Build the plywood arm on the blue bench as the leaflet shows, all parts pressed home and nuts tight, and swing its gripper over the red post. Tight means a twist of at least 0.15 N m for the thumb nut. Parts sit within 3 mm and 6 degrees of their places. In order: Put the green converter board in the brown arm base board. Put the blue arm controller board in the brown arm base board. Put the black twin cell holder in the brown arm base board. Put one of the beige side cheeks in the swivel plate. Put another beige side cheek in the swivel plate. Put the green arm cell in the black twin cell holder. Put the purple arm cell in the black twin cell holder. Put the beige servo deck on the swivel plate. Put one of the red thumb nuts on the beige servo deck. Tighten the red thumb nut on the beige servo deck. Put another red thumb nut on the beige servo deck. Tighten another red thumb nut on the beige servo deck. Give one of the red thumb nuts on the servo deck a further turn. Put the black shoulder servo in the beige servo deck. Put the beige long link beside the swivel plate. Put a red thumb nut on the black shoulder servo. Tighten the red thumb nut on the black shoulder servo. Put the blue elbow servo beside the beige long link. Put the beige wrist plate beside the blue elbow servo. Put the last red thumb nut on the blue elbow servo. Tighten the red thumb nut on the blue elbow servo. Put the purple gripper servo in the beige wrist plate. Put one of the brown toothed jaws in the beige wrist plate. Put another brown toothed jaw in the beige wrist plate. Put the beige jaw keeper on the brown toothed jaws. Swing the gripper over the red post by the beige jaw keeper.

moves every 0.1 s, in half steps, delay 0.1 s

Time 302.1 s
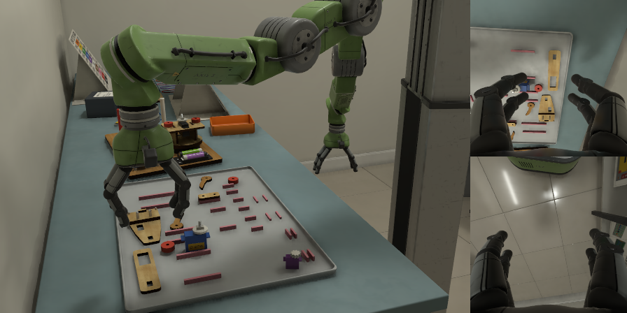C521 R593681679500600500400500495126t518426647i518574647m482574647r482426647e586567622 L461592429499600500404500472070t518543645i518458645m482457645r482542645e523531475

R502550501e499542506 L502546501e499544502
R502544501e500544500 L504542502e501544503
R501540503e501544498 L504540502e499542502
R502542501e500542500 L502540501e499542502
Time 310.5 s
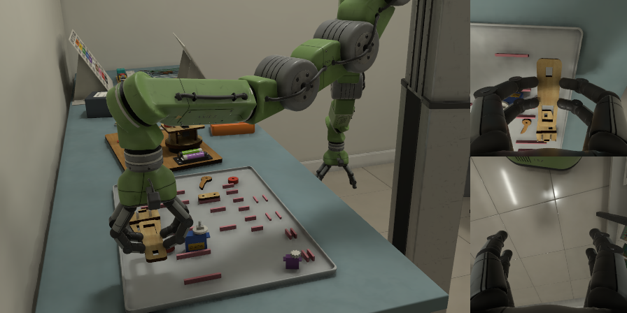C521 R593698680500600500400500495126t518426647i518574647m482574647r482426647e586585622 L461606429499600500404500473028t518522630i518478630m482478630r482521629e523548475

hold
hold
hold
L504512500500496500500
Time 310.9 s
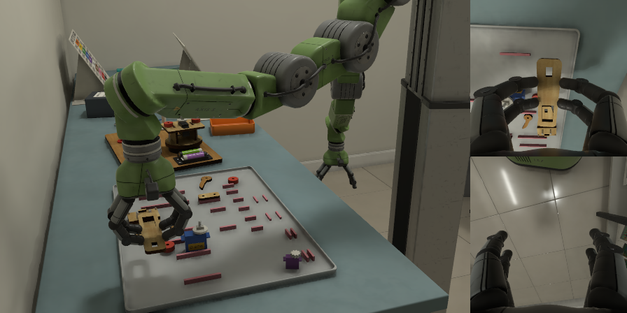C521 R593698680500600500400500495126t518426647i518574647m482574647r482426647e586585622 L461604429500600500404500473028t518522630i518478630m482478630r482521629e523547475

L507526499500494500500
L507538499500492500500
L507540499498490499500i500510495r500492497
L507542499497490501500
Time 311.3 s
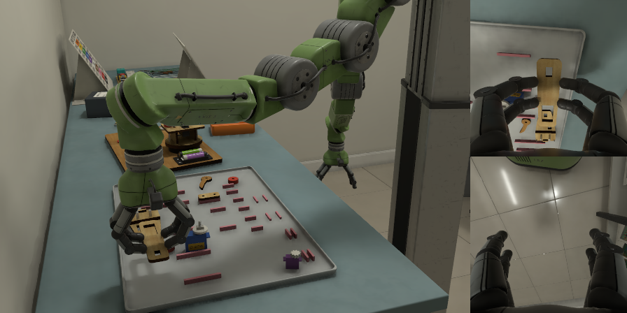C521 R593698680500600500400500495126t518426647i518574647m482574647r482426647e586585622 L462609428500600501405500469028t518522630i518478630m482478630r482521629e523549475

L507540499499492502500
L507534499
L506528501500498500500
L504522502
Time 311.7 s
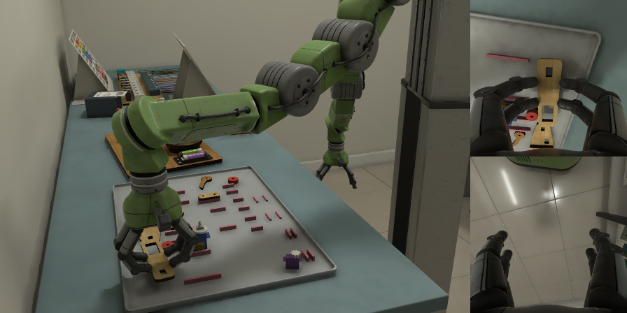C521 R593698680500600500400500495126t518426647i518574647m482574647r482426647e586585622 L463617428500600500407500464028t518522630i518478630m482478630r482522630e524552475

L502516501
L500508500
L502506501
L502502501499500502500
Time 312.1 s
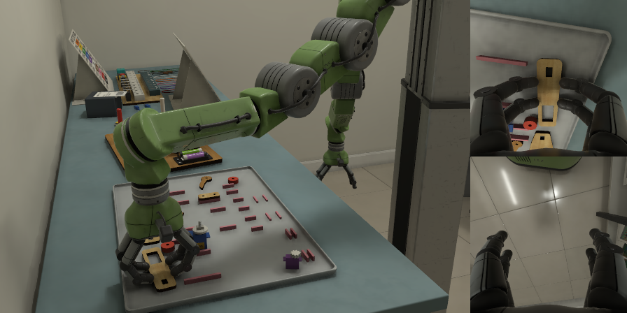C521 R593698680500600500400500495126t518426647i518574647m482574647r482426647e586585622 L463621428501600500407501463028t518522630i518478630m482478630r482522630e524552475

hold
hold
Lt500495498i500507497m500507497r500494498
Lt500498499i500503499m500503499r500498499
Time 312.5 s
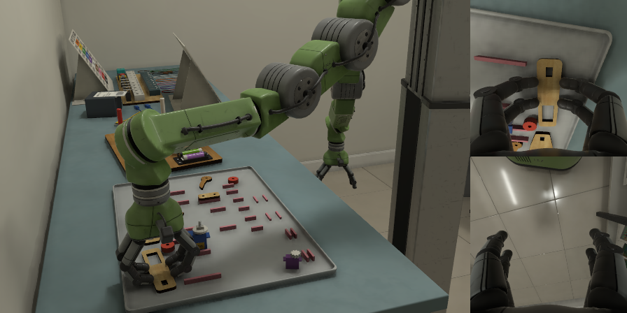C521 R593698680500600500400500495126t518426647i518574647m482574647r482426647e586585622 L463622428500600500407500463028t518522630i518478630m482478630r482522630e524553475

Lt500501500i500499500m500499500r500501500
Lt500502500
Lt500503500i500497500m500497500r500502500
Lt500503500i500497500m500497500r500503500
Lt500504500i500495500m500495500r500505500
Lm500497500
hold
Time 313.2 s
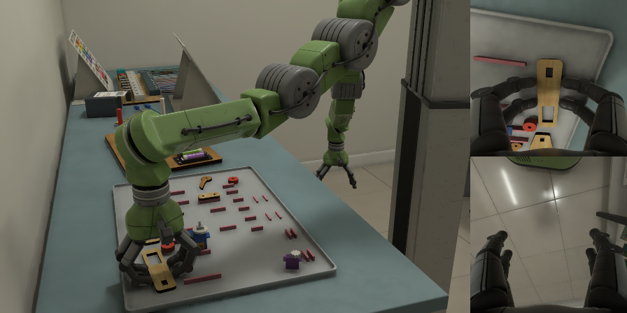C521 R593698680500600500400500495126t518426647i518574647m482574647r482426647e586585622 L463622428500600500407500463035t518526630i518475630m482475630r482525630e524553475

Lm500499501r500501501
Li500500501
Lt500500501i500500501
L502500501
L502502501
L504504502
hold
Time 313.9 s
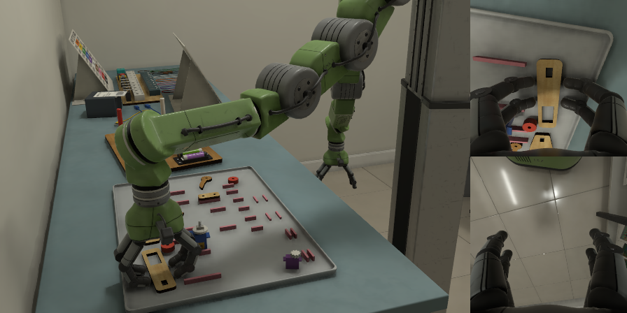C521 R593698680500600500400500495126t518426647i518574647m482574647r482426647e586585622 L463622428500600500407500463040t518528631i518472631m482472631r482527631e524553475

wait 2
Lt500494500i500505500m500505500r500494500
Lt500489500i500510500m500511500r500489500
Lt500497499i500505499m500505499r500496499
Lt500497498i500508497m500507497r500493497
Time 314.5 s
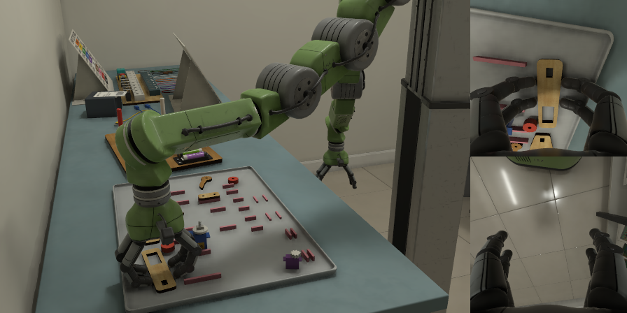C521 R593698680500600500400500495126t518426647i518574647m482574647r482426647e586585622 L463622428500600500407500463031t518523631i518476630m482476630r482524631e524553475

Lt500495496i500511494m500510494r500491494
Li500510495
Li500509497m500509497r500491497
Lm500508497
hold
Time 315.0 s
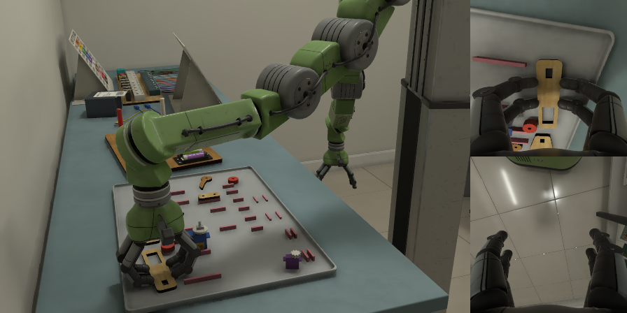C521 R593698680500600500400500495126t518426647i518574647m482574647r482426647e586585622 L463622428500600500407500463028t518522630i518478629m482478629r482522629e524553475

hold
L501498503
L501494503
L502486501
L502478501
L502462501
L501446503
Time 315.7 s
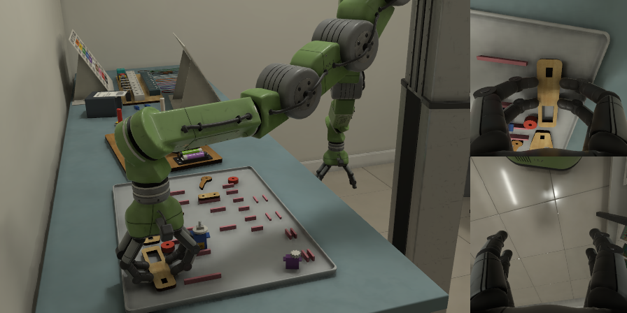C521 R593698680500600500400500495126t518426647i518574647m482574647r482426647e586585622 L463620428500600500407500463028t518522630i518478630m482478629r482522630e524553475

L504438502
L504440502
L502446501
L500456500
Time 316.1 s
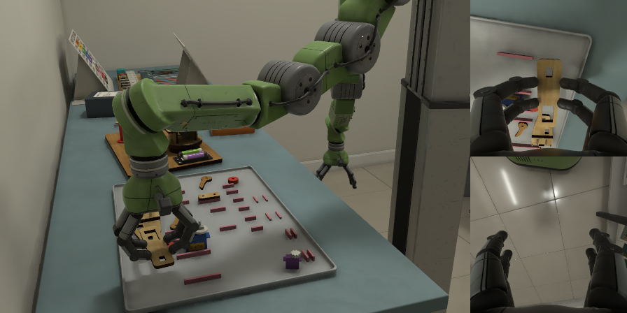C521 R593698680500600500400500495126t518426647i518574647m482574647r482426647e586585622 L463609428499600500407499464028t518522630i518478630m482478629r482522630e525551475

L501474503
hold
L502496501
hold
